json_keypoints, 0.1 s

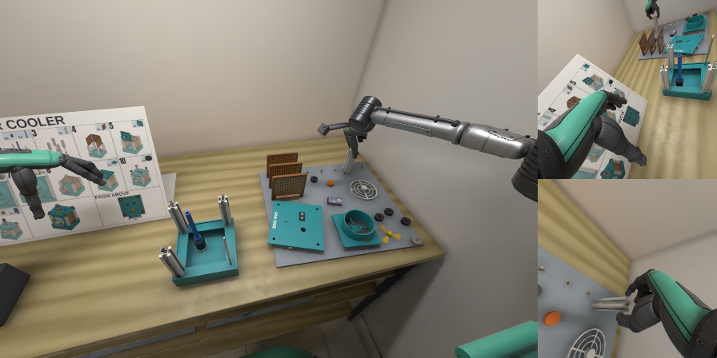R 606 -440 113, -9 -33 -94, 97 -26 0, 22, tips 15 21 125, 15 72 125, 6 44 74, -10 40 66, -21 39 59. L 501 322 192, -13 -11 -98, -64 77 0, 96, tips 15 12 123, 21 -106 124, 4 -106 125, -13 -107 122, -28 -104 102. Base. Head -14 41. Camera 109 -20 548, 69 -18 -70, -23 -97 1
{"right": {"points": [617.4, -400.5, 226.2, 586.3, -434.5, 113.5, 626.6, -445.2, 113.4], "thumb": [14.8, 21.4, 124.5], "index": [15.0, 72.5, 125.3], "middle": [6.3, 43.6, 74.4], "ring": [-9.7, 40.1, 65.7], "little": [-21.3, 39.2, 59.5]}, "left": {"points": [517.4, 335.5, 310.0, 463.9, 366.5, 191.9, 538.6, 277.7, 191.8], "thumb": [15.1, 12.0, 123.1], "index": [21.1, -105.7, 124.2], "middle": [4.0, -106.2, 125.3], "ring": [-12.5, -106.9, 121.5], "little": [-28.1, -104.4, 102.2]}, "base": [0.0, 0.0, 0.000], "head": [-0.237, 0.719]}

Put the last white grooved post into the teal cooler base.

{"right": {"points": [617.6, -400.5, 218.9, 586.5, -434.4, 106.1, 626.9, -445.3, 106.0], "thumb": [14.9, 21.1, 124.5], "index": [14.9, 72.5, 125.3], "middle": [6.2, 43.6, 74.5], "ring": [-9.9, 40.3, 65.1], "little": [-21.1, 39.3, 59.5]}, "head": [-0.235, 0.719]}
